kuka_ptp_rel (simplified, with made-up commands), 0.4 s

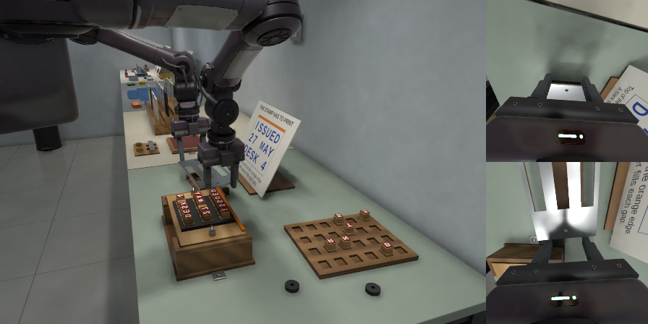R joints 88 11 -117 82 -56 1 91, 483 -1 813, 3 10 -99, 95 -31 0, 60. L joints 84 34 -111 69 -63 10 19, 556 225 816, -4 -11 -99, 95 -31 0, 60. Torso joints 749. Base. Camera -52 -665 1203, 64 69 -36, 73 -68 -1

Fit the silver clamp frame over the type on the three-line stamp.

R: PTP_REL {A1 6.31, A2 6.87, A3 4.30, A4 11.54, A5 -5.78, A6 0.52, A7 4.12}
L: PTP_REL {A1 6.77, A2 2.68, A3 1.84, A4 9.76, A5 -5.73, A6 0.27, A7 5.51}
SET_torso({t1 -2.0})
